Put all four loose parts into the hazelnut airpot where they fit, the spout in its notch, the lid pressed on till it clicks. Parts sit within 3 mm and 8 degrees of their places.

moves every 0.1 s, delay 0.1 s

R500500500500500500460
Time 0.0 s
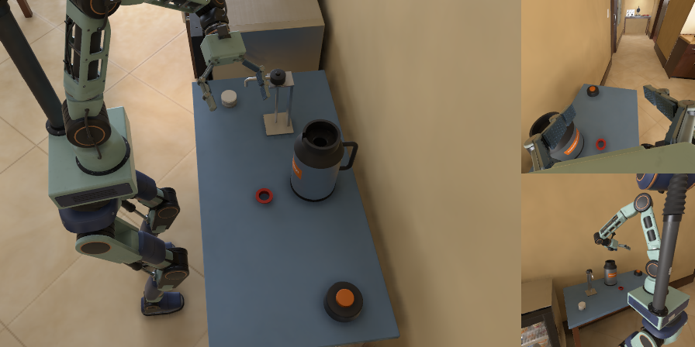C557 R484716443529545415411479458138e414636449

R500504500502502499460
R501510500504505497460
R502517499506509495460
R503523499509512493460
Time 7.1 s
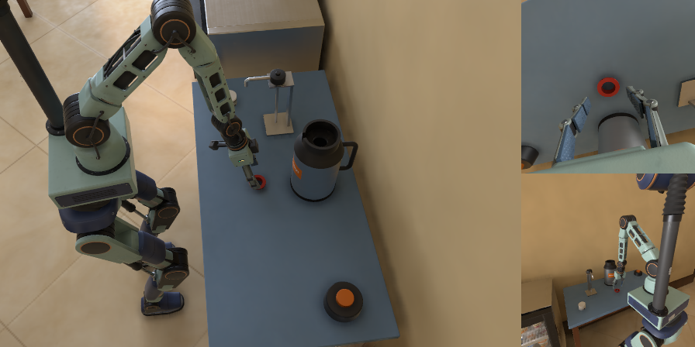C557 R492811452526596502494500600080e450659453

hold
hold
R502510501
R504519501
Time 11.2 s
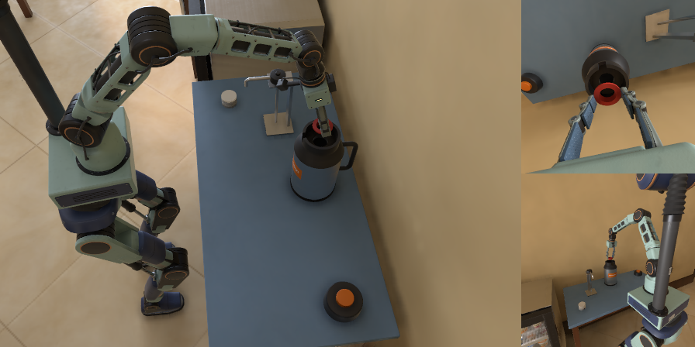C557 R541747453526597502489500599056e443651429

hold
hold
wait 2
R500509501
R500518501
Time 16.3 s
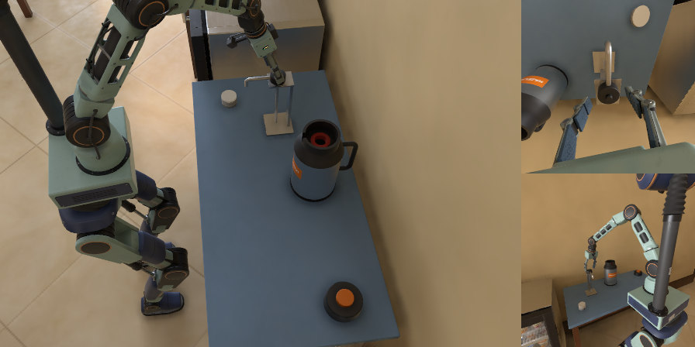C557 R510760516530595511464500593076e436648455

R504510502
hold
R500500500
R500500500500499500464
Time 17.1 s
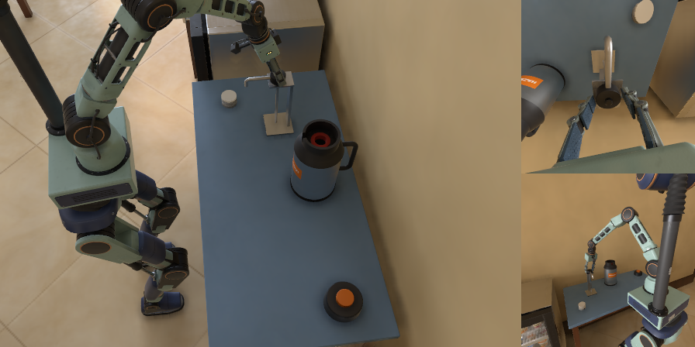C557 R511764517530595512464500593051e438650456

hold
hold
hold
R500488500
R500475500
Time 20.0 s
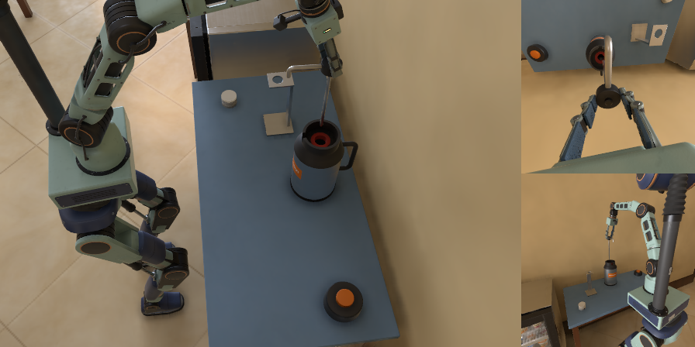C557 R540693454531595510469500595050e434645430

hold
hold
hold
R500512500
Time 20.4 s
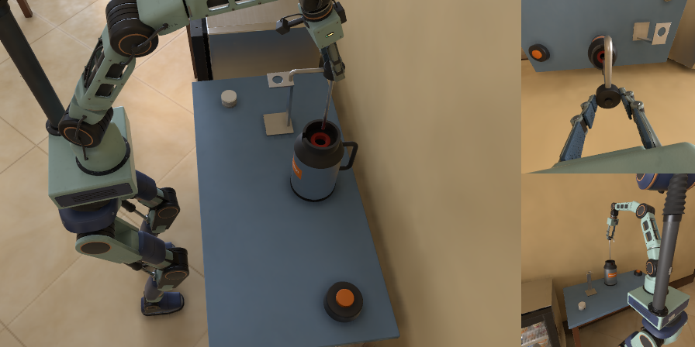C557 R541693453531595510469500595050e434645430

R500527500
R500541500
R499550500
R500555500e501501493
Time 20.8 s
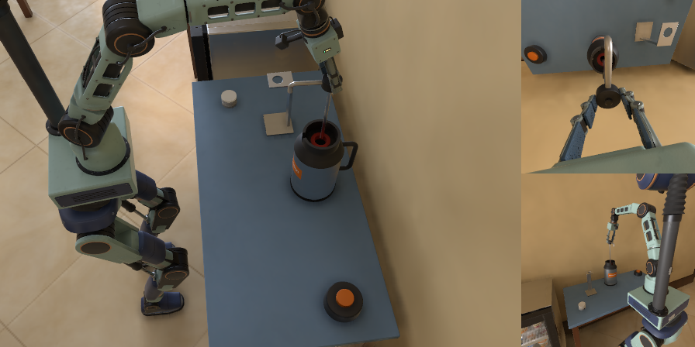C557 R541710453531595510469500595050e432644429

R500555501
R500554500
R499554501500499500500
R499554500
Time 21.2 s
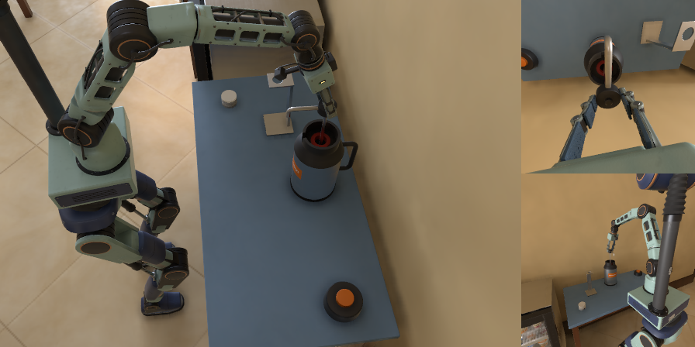C557 R541734453531594510469500595050e436646427

R499553500
R500543500
R500531500
R500517500
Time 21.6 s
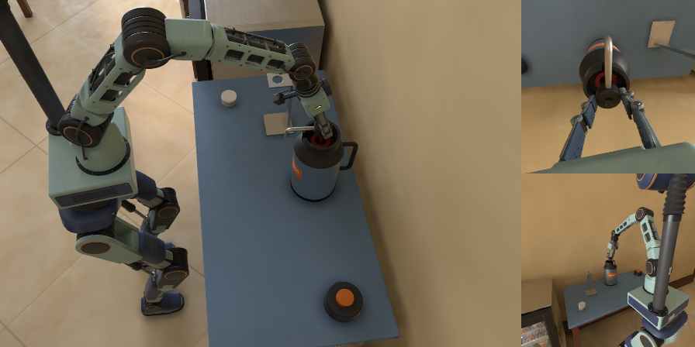C557 R541753453531595510468500595050e441650427

R499507500
R499502500
R500500500
hold
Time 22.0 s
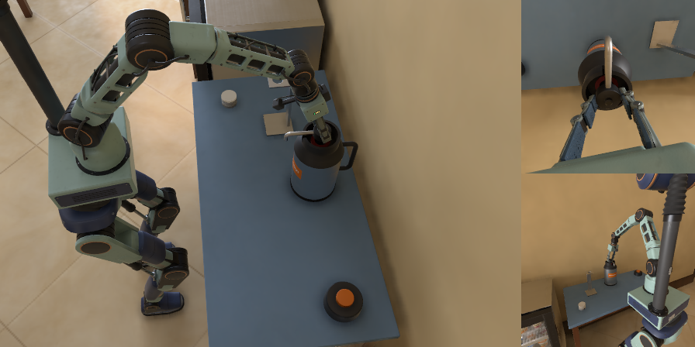C557 R541755453531594510468500595050e442650427

hold
R500506500
R500513500
R500514500
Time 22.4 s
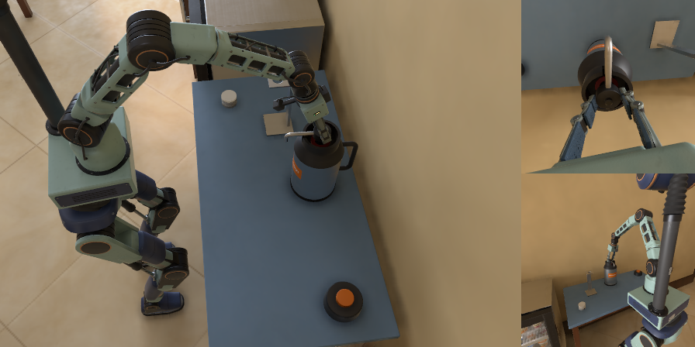C557 R541758453531595510468500595050e443651427

R500511500
R499507500
R500504500
hold
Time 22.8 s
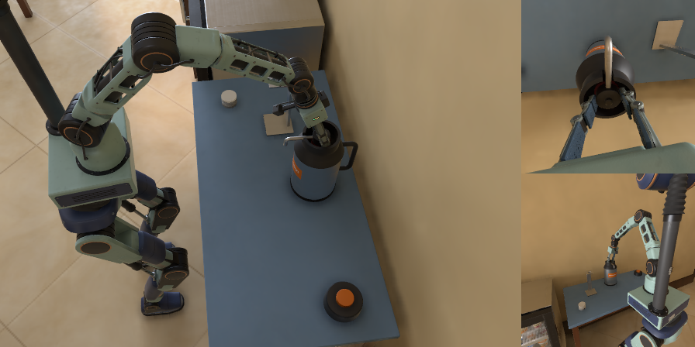C557 R541762453531595510468500595050e445652427

hold
hold
R500500500500500500514
R500500500500500500506
hold
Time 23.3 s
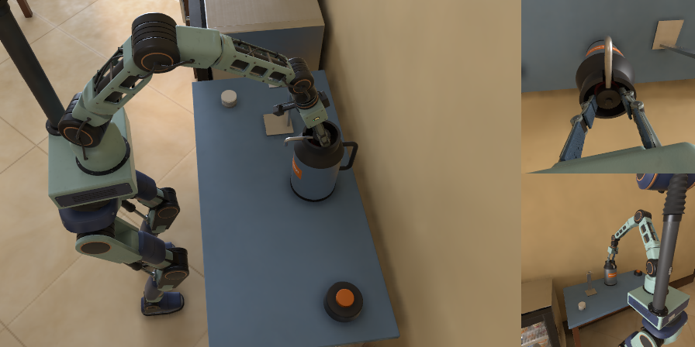C557 R541762453531595510468500595057e445652427

hold
hold
hold
R499488500
R498476501
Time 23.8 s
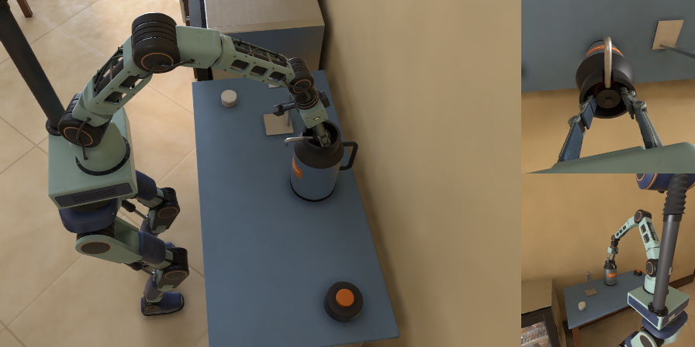C557 R541761453531595510468500595056e444652427

R489470510500498500500
R478472521500495500500
R468480531500494500500
R463491536500493501500
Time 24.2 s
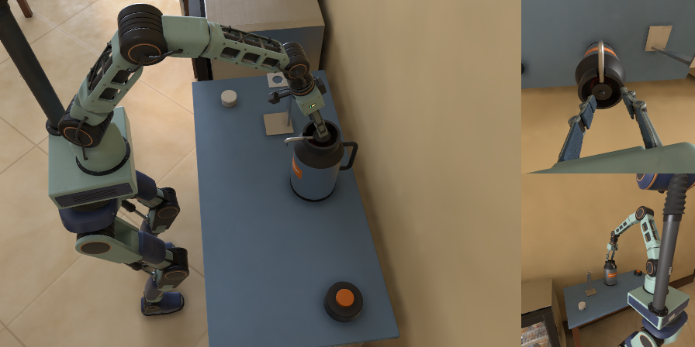C557 R534749459531594512464500593056e434645430

R463502537500493501500
R464509537500493501524
R465514537500493501500
R466518537500493501500
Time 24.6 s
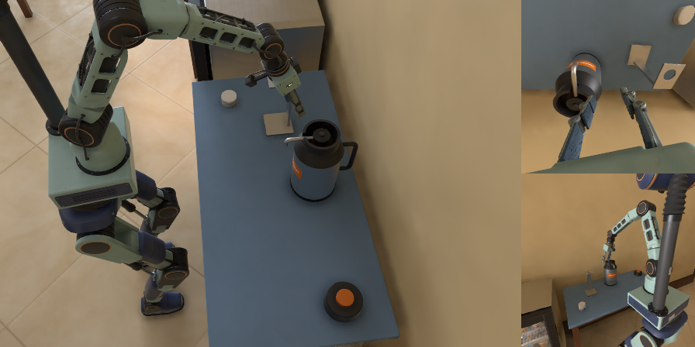C557 R518750476529595515454500589059e427641435

R466522537500492501500e498500509
R468524535500493500500e502502510
R468527534500493500500
R470528534500493501500
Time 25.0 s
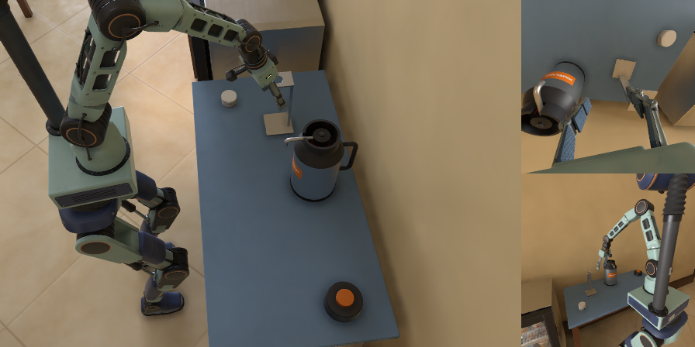C557 R504760492527595517445501584080e427641440

R471531534500493501500
R472533533500493501500
R472532533500493500500
R472532533501492500500
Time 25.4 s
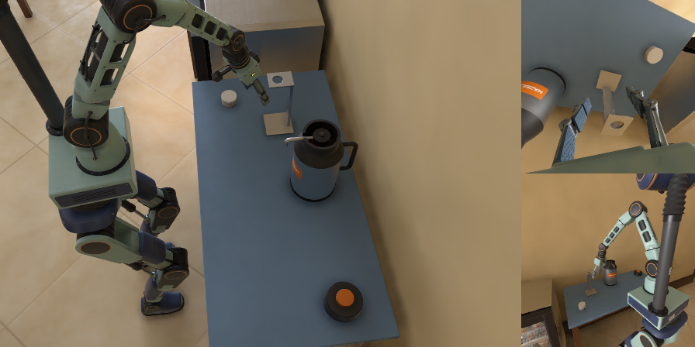C557 R491774507524595519436500577080e432645451

R472532532500493500500
R472533532500493500500
R472531534500493500500
R472530533500493501500
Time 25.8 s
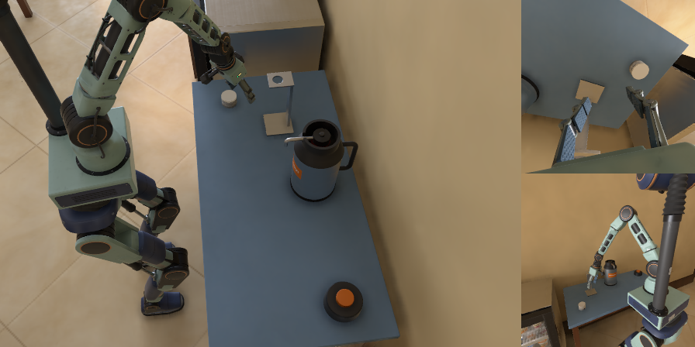C557 R479789521522595522428501570080e433651468

R472530533500493500500
R473530532500493500500
R479523527501495500500
R485517518501496500500
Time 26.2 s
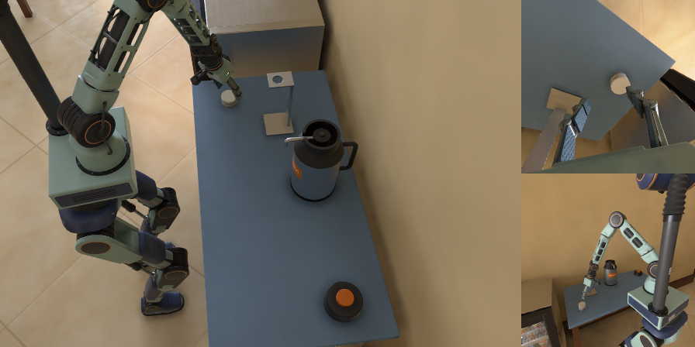C557 R467802536519595524421500562080e431659484

R492509510
R497504504
R499501501
hold
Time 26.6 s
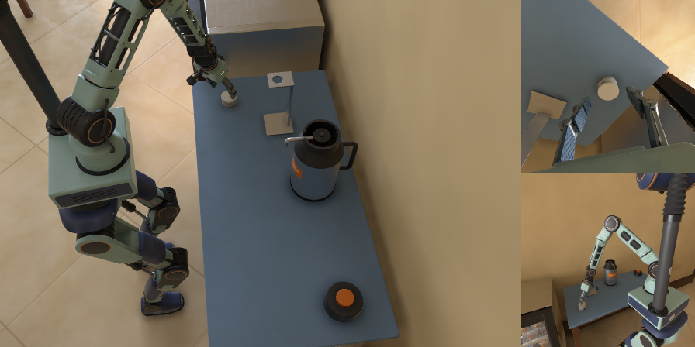C557 R464805540519595525420500560080e429661487

hold
R502509503
R505518506
R506524508
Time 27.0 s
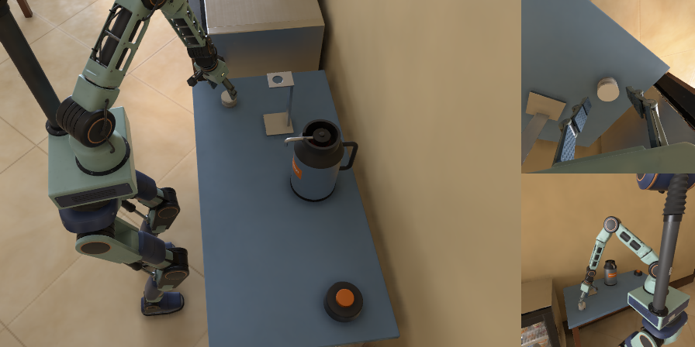C557 R465809541519595525420500560080e431664490

R506524507
R506522506
R505519506
R503512504
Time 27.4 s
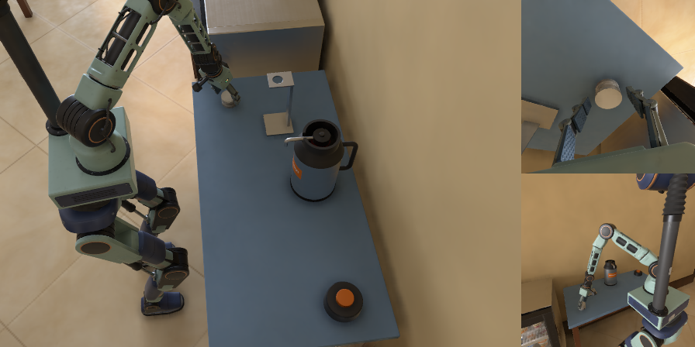C557 R468819544518595525420500560080e433673496

R502505502
R501501500
R500501500
hold
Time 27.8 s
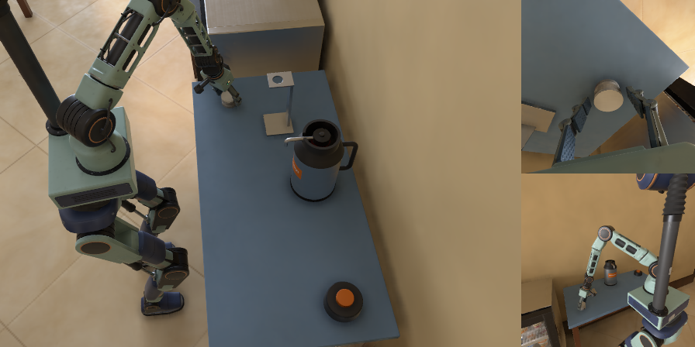C557 R468820544519595525420500560080e434674497

hold
R500500500500500500466
hold
hold
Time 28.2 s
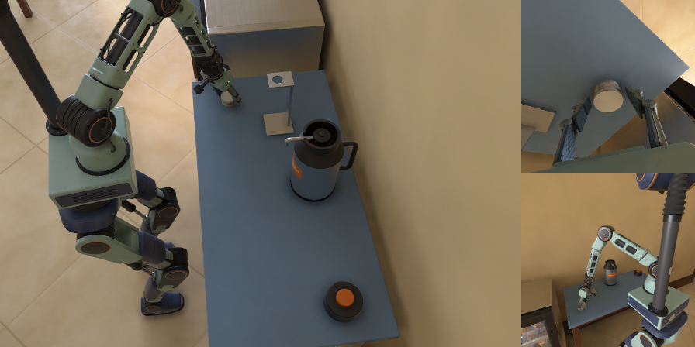C557 R468820544519595525420500560069e433674497

hold
hold
hold
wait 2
R502489495500501500500
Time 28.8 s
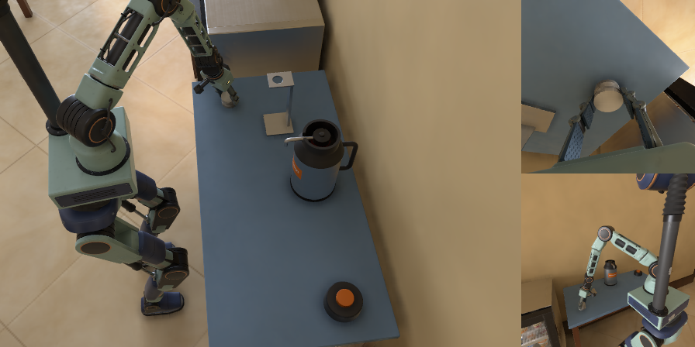C557 R468820544519595525420500560055e433674497

R505478489500502500500
R510469477500505500500
R515467467499508500500
R517466462500509501500
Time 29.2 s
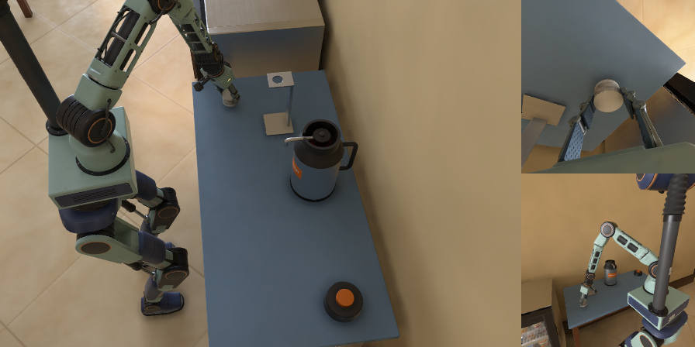C557 R471810537521595524423500564055e433663487

R518467461500509501500
R520467461500509500500
R521465461499509500500
R521465464499509501500
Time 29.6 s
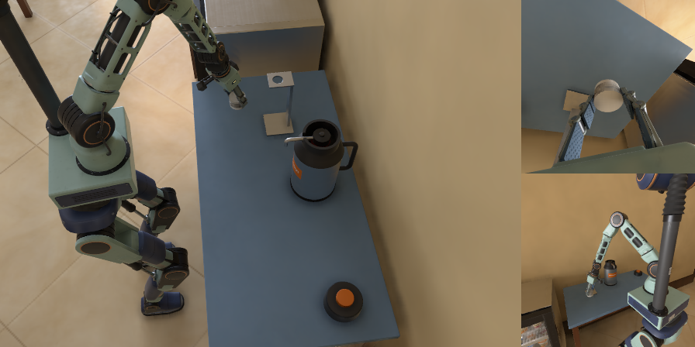C557 R479795520523595521433500574055e433652469

R522465465499509501500
R523464465500509500500
R524464466500509500500
R525464467500509500500
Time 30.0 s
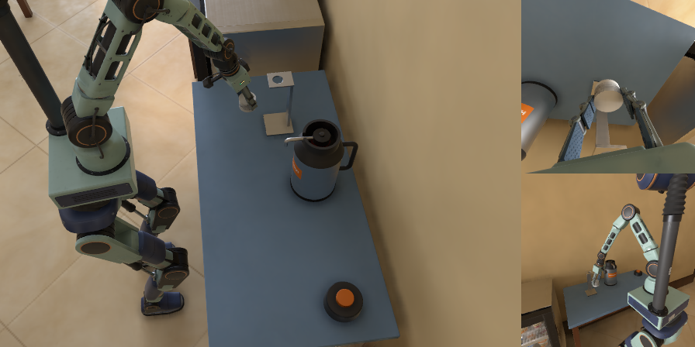C557 R489779504526595518444500583055e430644452

R527464468500509500500
R527465468500509500500
R529466469499509500500
R531466469499509500500
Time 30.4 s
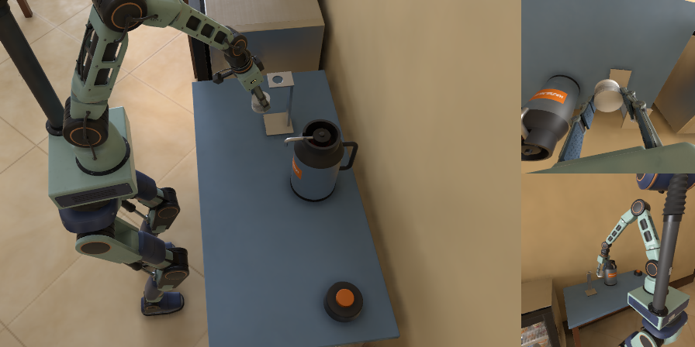C557 R500764490528595514456500590055e425640442

R532468469500509500500e498498486
R534471469500509499500e502500487
R536474468500509499500
R539478467500509500500
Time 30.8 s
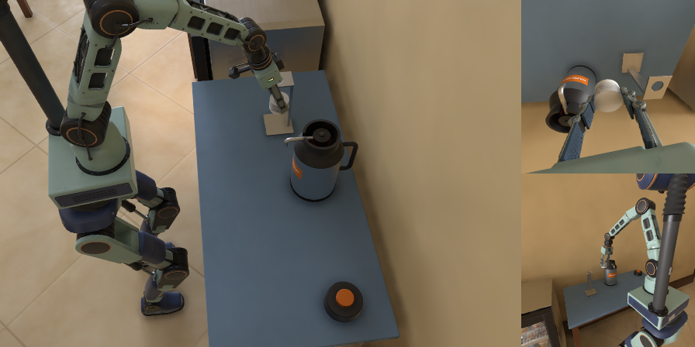C557 R514750476529595510468500595055e425640437

R540483467500509500500
R541492466500509500500
R540499467499509499500
R534502472499508499500
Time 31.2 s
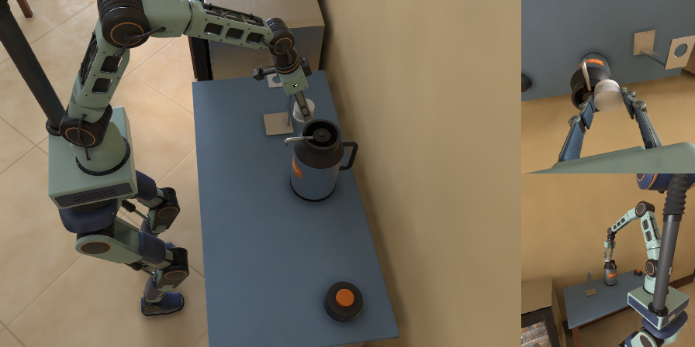C557 R532744461529595506481499598055e435645433

R524504480500506499500
R513503488
R505502495
hold
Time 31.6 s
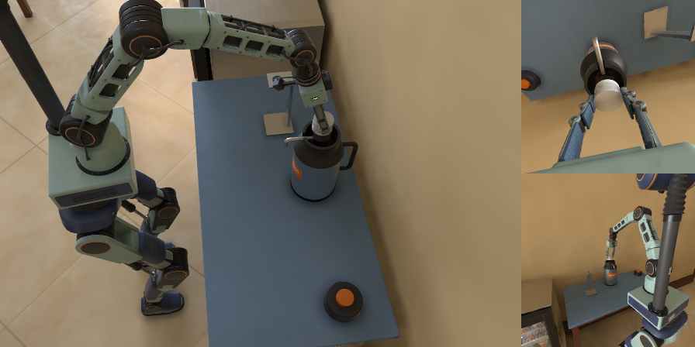C557 R541745453530595504488500599055e439648432

hold
hold
hold
R500508500
R500517500
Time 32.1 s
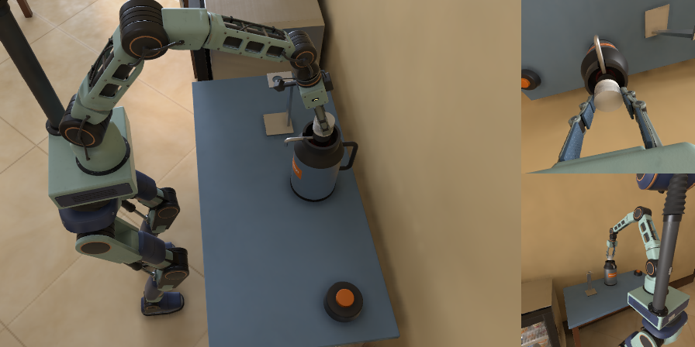C557 R541746453531595504488500599055e440648432

R500518501
R499514501
R499509500
R500504499
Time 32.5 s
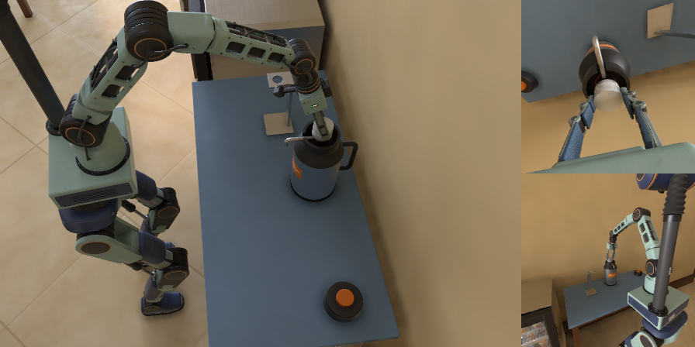C557 R541753454531595504488500599055e441650432

hold
R500500500
hold
hold
R500500500500501500514
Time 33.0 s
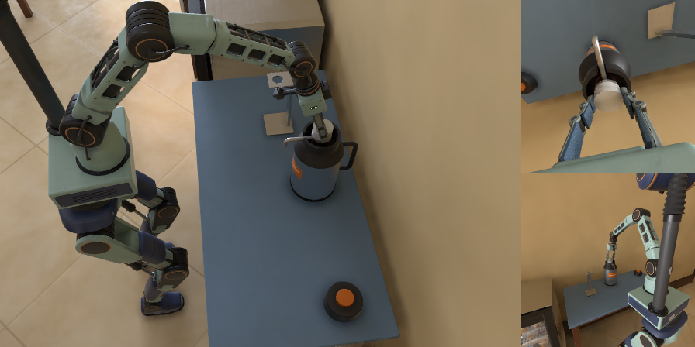C557 R541753453531595504488500599055e442650432

R500500500500501500510
hold
hold
hold
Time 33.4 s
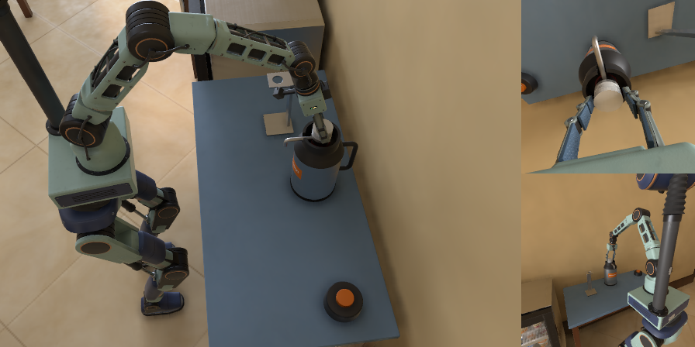C557 R541753453531595504489500599066e442650433

hold
R500488500
R501476497
R502470483500502499500
R504474467500505499500
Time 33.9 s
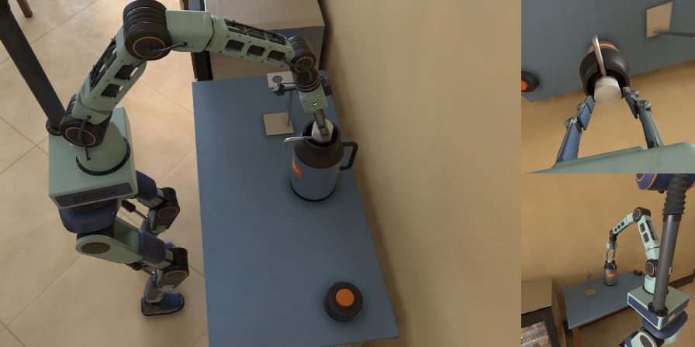C557 R541746452531595503489500599066e439647432

R506484455500507500500
R507497449500507500500
R507509448499507499500
R507515448499508499508
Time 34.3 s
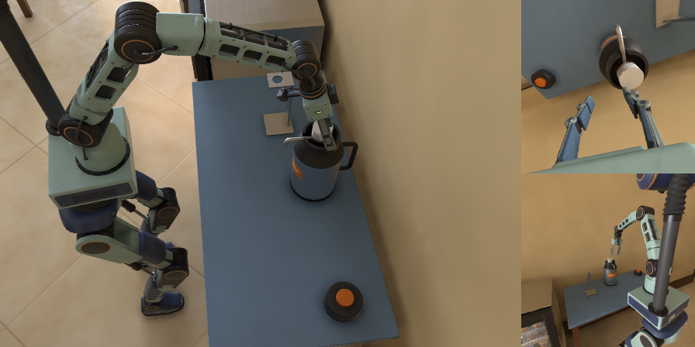C557 R543741432532595500499500600066e438647426

R506522450500508499500
R506526453500507499500
R504530454499507499500e511512481
R504531456499508499500
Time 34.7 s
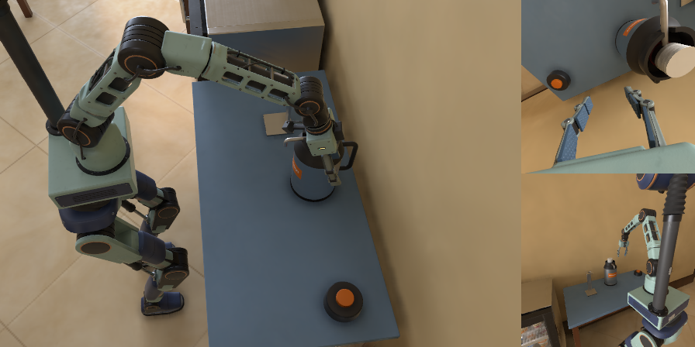C557 R546752411533594496510500599074e442652418

R503534458500508499500
R504535459500507498500
R504535460499507498500
R503535459499508499500
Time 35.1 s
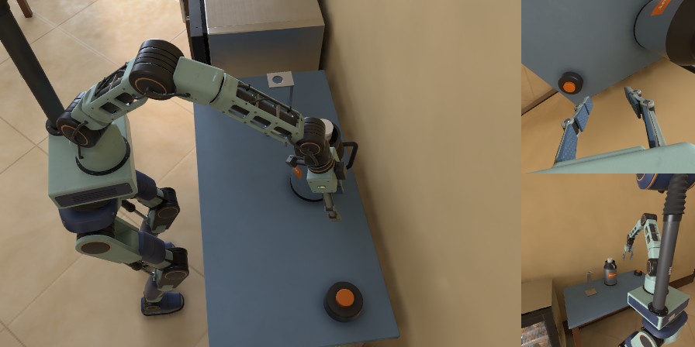C557 R547767392534594492522500598074e448660411

R503536460500508499500
R503536459500507499500
R503534459499507498500
R503533459499508498500
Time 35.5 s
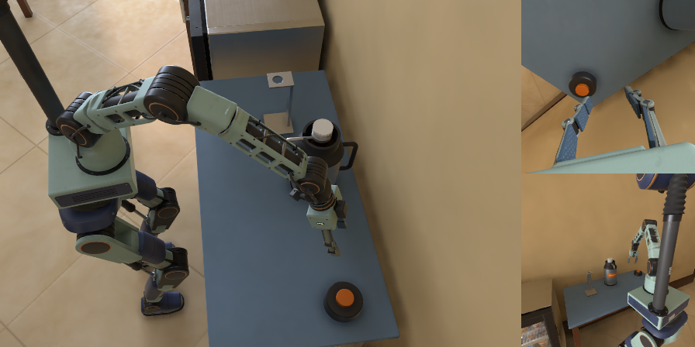C557 R548782375533594489532500595074e454671403

R504533457499508499500
R505532460500507499500
R504526467500506499500
R503518476499504499500
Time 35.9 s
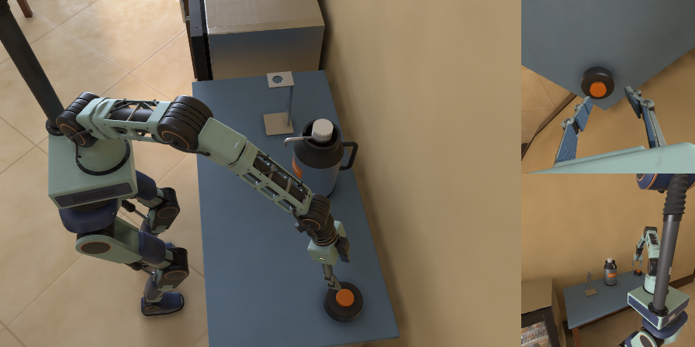C557 R550797357533593485543500590074e459685395

R502509487499502499500
R501504495
hold
hold
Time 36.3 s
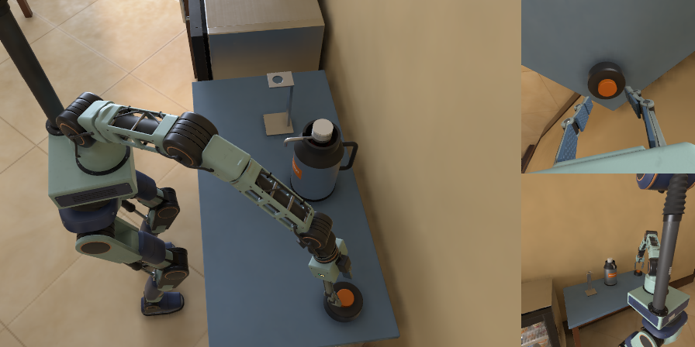C557 R551800352533593483545500589074e460688394

R500500500
hold
hold
R503510499
R506519497
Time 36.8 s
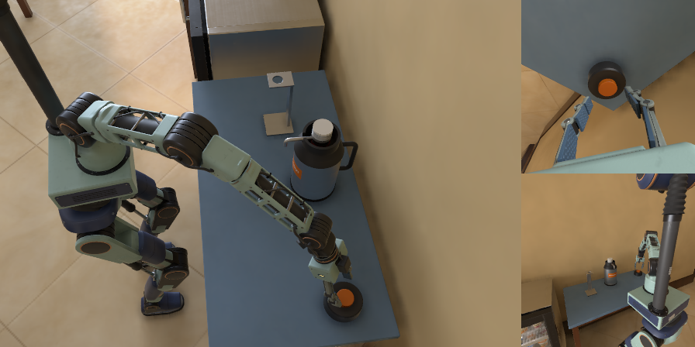C557 R551802351533593483545500589074e460689394

R507524496
R507522496
R504515498
R502507499
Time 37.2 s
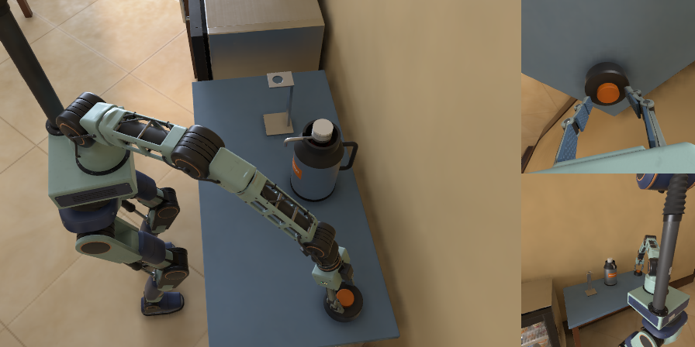C557 R554811350533593483545500589074e463699393

hold
hold
R500500500500500500465
hold
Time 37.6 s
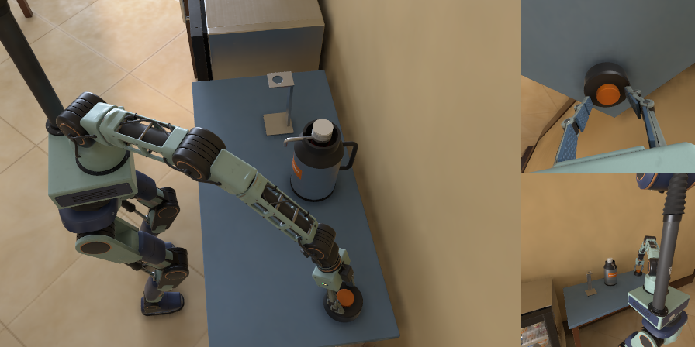C557 R554811350533593483545500589071e463699393

hold
hold
hold
hold
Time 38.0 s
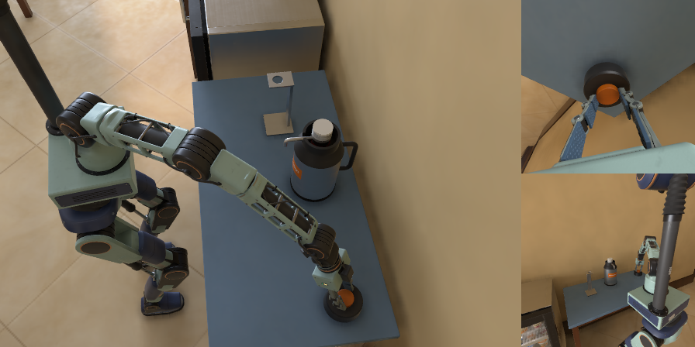C557 R554811350533593483545500589048e463699393

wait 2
R500490504
R499478510500499500500
R498466520500496499500
R495461530500494500500
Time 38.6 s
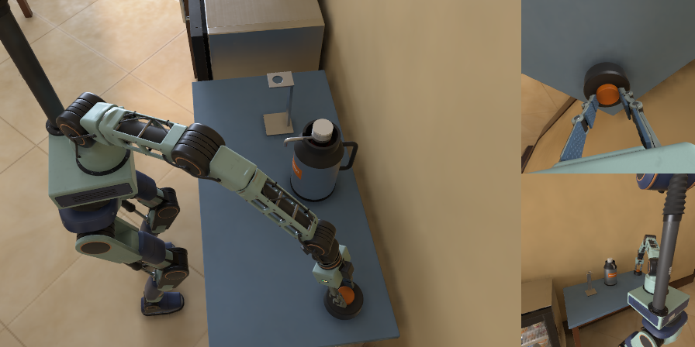C557 R554805353534593483544500590048e461690395

R494460535500494501500
R495460538500493501500
R495461538500493500500
R494461536500494500500
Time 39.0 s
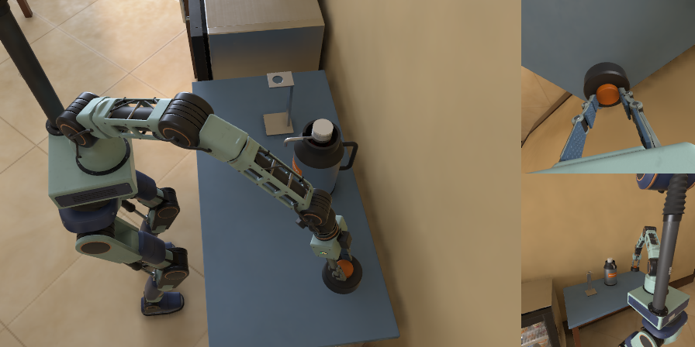C557 R551788368535592486535500594048e456673403

R494460537501493501500
R494459537501493501500e482473512
R494460534500494501500e482475512
R495459535500493500500
